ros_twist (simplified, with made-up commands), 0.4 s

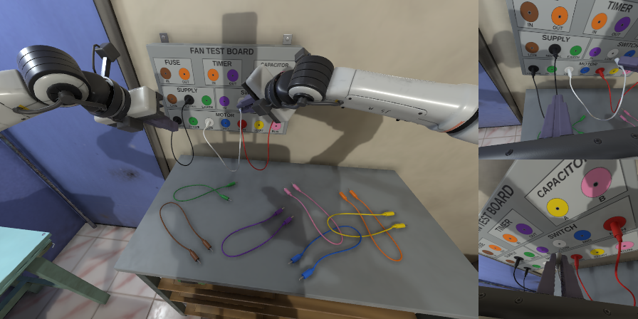R 663 -13 286, 76 41 -50, -8 -70 -71, 11. L 591 187 259, 69 -26 -68, -11 -96 26, 0. Base. Head 0 40. Camera 155 0 503, 77 0 -64, 0 -100 0

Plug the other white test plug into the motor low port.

right_twist: {linear: {x: 0.022, y: -0.001, z: 0.001}, angular: {x: -0.02, y: 0.00, z: 0.00}}
right_gripper: {position: 0.000}
left_twist: {linear: {x: 0.000, y: 0.000, z: 0.000}, angular: {x: 0.00, y: 0.00, z: 0.00}}
left_gripper: {position: 0.000}
cmd_vel: {linear: {x: 0.000, y: 0.000}, angular: {z: 0.000}}
head: {pan: 0.00, tilt: 0.00}
